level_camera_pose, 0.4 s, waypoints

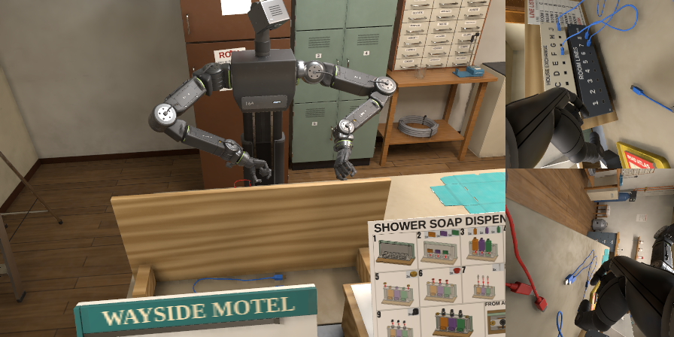R 18 910 1310, 41 68 -61, 83 0 56, 15, tips 14 20 90, 14 59 91, 5 36 62, -8 34 55, -18 33 50. L 341 832 1191, 49 69 -54, 74 0 67, 16, tips 14 -19 91, 14 -59 91, 5 -37 63, -8 -34 55, -18 -33 50. Base. Camera 1019, -2 54 84, 100 4 0
R504728577541568439583500556015t500500500i500500500m500500500r500500500l500500500 L585708548549569446574500567016t500500500i500500500m500500500r500500500l500500500 B500500500

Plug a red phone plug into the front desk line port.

R504727578541568439583500556016l501500500 Li500499500m499500500l501500499 B549501520
